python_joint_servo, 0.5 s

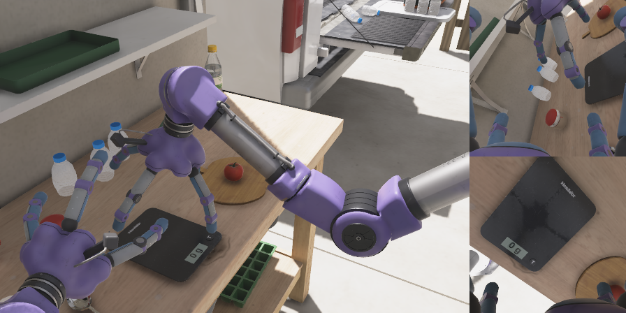R joints 42 -9 84 51 -141 154, 726 -162 1016, 28 8 -96, -8 -99 -11, 195, tips 0 -132 164, 132 0 164, 0 132 164, -133 0 164. L joints 33 1 78 109 -91 40, 727 15 1109, 28 -96 -7, -95 -27 -15, 195, tips 0 110 179, 110 0 179, 0 -110 179, -110 0 179. Camera 255 466 1608, 36 -77 -54, -91 -42 -1
right.servo_j([0.735, -0.164, 1.459, 0.889, -2.464, 2.687])
right.gripper.move(0.195)
right.move_thumb(0.000, -0.132, 0.164)
right.move_index(0.132, 0.000, 0.164)
right.move_middle(0.000, 0.132, 0.164)
right.move_ring(-0.133, 0.000, 0.164)
left.servo_j([0.567, 0.025, 1.358, 1.901, -1.594, 0.703])
left.gripper.move(0.195)
left.move_thumb(0.000, 0.110, 0.179)
left.move_index(0.110, 0.000, 0.179)
left.move_middle(0.000, -0.110, 0.179)
left.move_ring(-0.110, 0.000, 0.179)

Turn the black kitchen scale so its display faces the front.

right.servo_j([0.732, -0.200, 1.536, 0.825, -2.488, 2.676])
right.move_index(0.132, 0.000, 0.165)
left.servo_j([0.567, 0.025, 1.359, 1.900, -1.593, 0.703])
